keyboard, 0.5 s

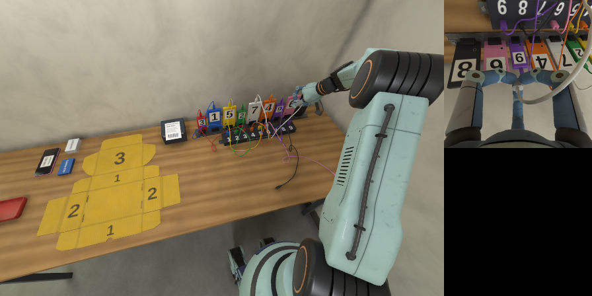R 358 550 665, -31 84 45, -90 -41 13, 8, tips 0 -11 130, 10 5 130, -12 7 131. Base. Camera 1509, 0 82 58, 100 0 0

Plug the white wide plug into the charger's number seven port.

> a59 f55 s35 k29 e2 l18 x8 thumb 0 1 -1 index -1 0 -1
